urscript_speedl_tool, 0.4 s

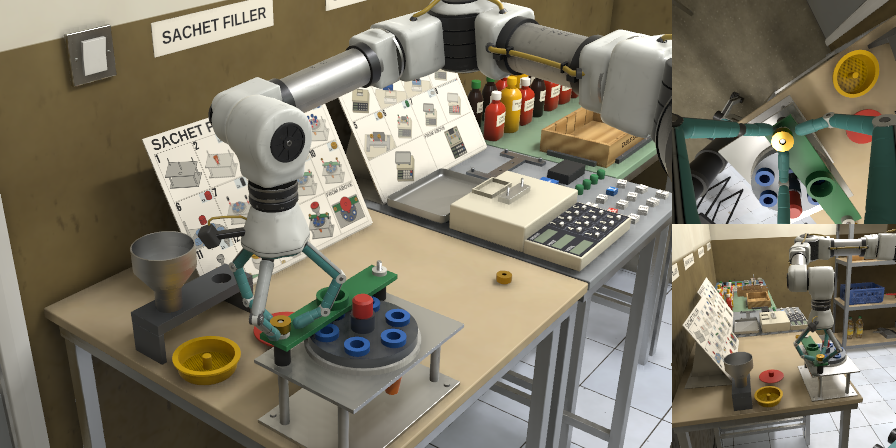R -77 642 953, 1 100 0, 24 0 97, 33, tips 0 -22 167, 20 12 167, -20 11 167. Base. Camera 776, 0 44 90, 100 1 0

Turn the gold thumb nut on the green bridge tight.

speedl(in_tool([0.000, 0.000, 0.001, -0.01, 0.00, -2.21]), a=5)
rq_move(207)
set_thumb([0.000, 0.000, 0.000])
set_index([0.000, 0.000, 0.000])
set_middle([0.000, 0.000, 0.000])
set_base([0.000, 0.000, 0.000])
